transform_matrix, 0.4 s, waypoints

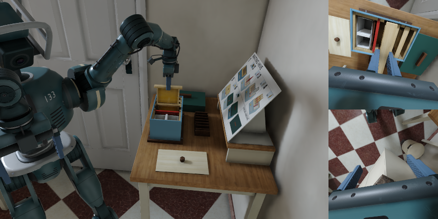R 347 -63 344, 0 0 -100, 0 100 0, 110. L 116 587 246, 0 0 -100, -68 73 0, 19. Base. Camera 844 -97 762, -62 56 -54, 66 75 1
right matrix: -1.000 0.001 0.000 0.347 0.001 1.000 0.001 -0.063 0.000 0.001 -1.000 0.344; gripper: 0.110
left matrix: -0.730 -0.683 -0.003 0.116 -0.683 0.730 0.000 0.587 0.002 0.002 -1.000 0.246; gripper: 0.019
base: 0.000 0.000 0.000

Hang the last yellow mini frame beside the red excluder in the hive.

left matrix: -0.736 -0.677 -0.003 0.116 -0.677 0.736 0.000 0.588 0.002 0.002 -1.000 0.177; gripper: 0.000
